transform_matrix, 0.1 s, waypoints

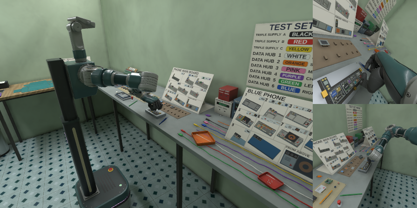R 429 -275 46, 17 -27 -95, 49 -82 31, 4, tips 17 33 106, 18 61 108, 6 43 74, -10 40 66, -21 39 59. Base. Camera -192 -1189 565, 51 76 -39, 82 -58 -5
matrix: 0.858 0.486 0.167 0.429 0.514 -0.815 -0.267 -0.275 0.007 0.315 -0.949 0.046; gripper: 0.004; thumb: 0.017 0.033 0.106; index: 0.018 0.061 0.108; middle: 0.006 0.043 0.074; ring: -0.010 0.040 0.066; little: -0.021 0.039 0.059
base: 0.000 0.000 0.000

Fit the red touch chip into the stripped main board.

matrix: 0.934 0.336 0.123 0.430 0.358 -0.873 -0.332 -0.273 -0.004 0.354 -0.935 0.047; gripper: 0.005; middle: 0.006 0.044 0.074; little: -0.021 0.040 0.059
